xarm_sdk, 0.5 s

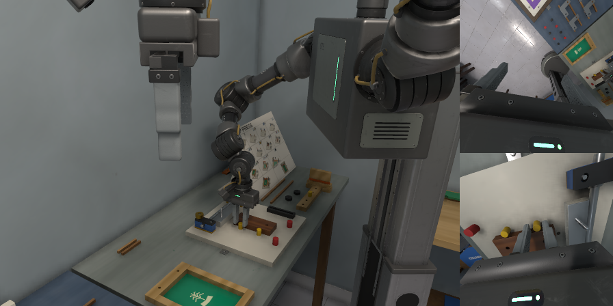R 311 -213 49, 0 0 -100, 85 -53 0, 25. L 427 477 587, 0 0 -100, 0 -100 0, 110. Base. Camera 381 856 703, -3 -93 -36, -100 2 2
right.set_servo_cartesian([310.8, -213.2, 48.9, 180.0, -0.2, 58.3])
right.set_gripper_position(190)
left.set_servo_cartesian([427.5, 477.2, 586.6, 180.0, 0.0, 0.0])
left.set_gripper_position(850)
base.move(0.0, 0.0, 0.0)

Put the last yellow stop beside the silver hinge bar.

right.set_servo_cartesian([292.8, -228.2, 66.5, 180.2, 0.0, 57.0])
left.set_servo_cartesian([427.5, 477.1, 586.6, 180.0, 0.0, 0.0])
base.move(0.1, 0.0, 0.0)
